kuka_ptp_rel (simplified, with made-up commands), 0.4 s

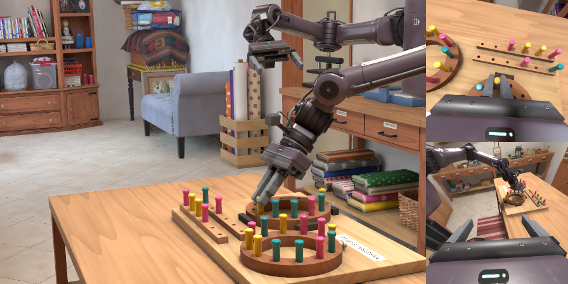R joints 79 54 -67 95 -63 50 -129, 457 -79 1149, -20 89 -40, 98 19 -5, 110. L joints 83 71 -101 94 -42 -30 -53, 576 437 921, 59 24 -77, 39 -92 1, 14. Torso joints 738. Camera 732 1787 1303, -4 -98 -19, -100 5 -3

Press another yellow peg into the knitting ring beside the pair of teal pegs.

R: PTP_REL {A1 -0.27, A2 0.69, A3 0.33, A4 0.72, A5 0.18, A6 0.14, A7 0.12}
L: PTP_REL {A1 0.96, A2 0.45, A3 0.95, A4 1.42, A5 -2.05, A6 -0.71, A7 0.88}
L: GRIP(28.9)
